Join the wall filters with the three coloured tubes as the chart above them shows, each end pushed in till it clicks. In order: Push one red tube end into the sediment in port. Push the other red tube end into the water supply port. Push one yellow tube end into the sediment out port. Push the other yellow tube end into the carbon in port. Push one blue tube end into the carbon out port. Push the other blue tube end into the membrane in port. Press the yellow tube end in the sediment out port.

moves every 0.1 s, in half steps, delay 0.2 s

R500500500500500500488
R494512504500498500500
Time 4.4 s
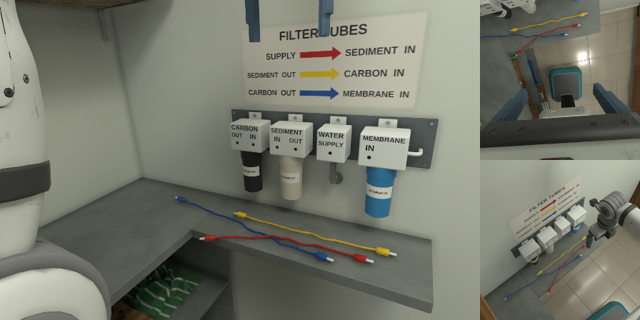C520 R519496376501600501580500440110e469436297

R485532512500494500477
R478554522498484499500
R471572528499472497483
R467580529499464497500
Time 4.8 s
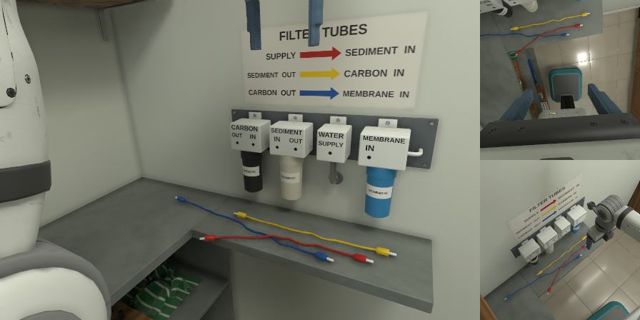C520 R516502379501600500583499444087e469436299

R468576527499462497485
R470572528499460497500
R471570528499460497485
R472568526499462497500
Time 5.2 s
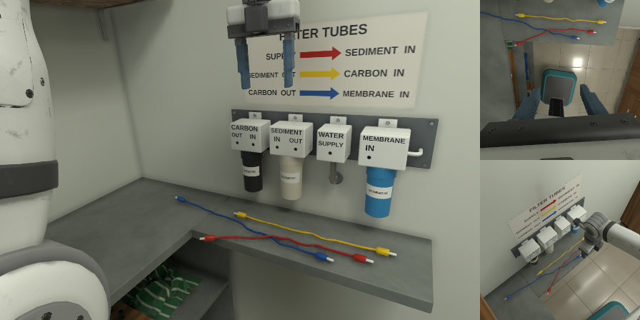C520 R509519385503600499595497469063e470437304

R473568525499462497486
R472566526501460498500
R474566527501460498486
R475564525501460498500
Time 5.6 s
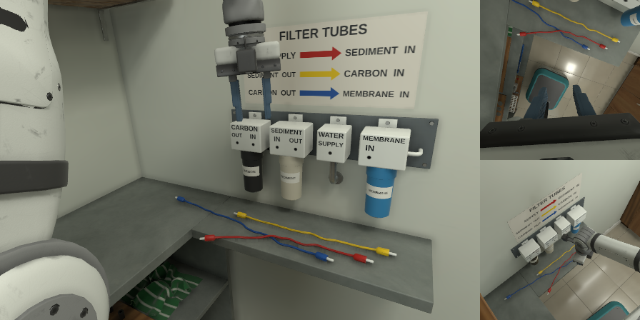C520 R503534391505600499600495498040e470439311

R473564525499460496500
R473564525501462496500
R475564525501462496500
R475562525501460498500
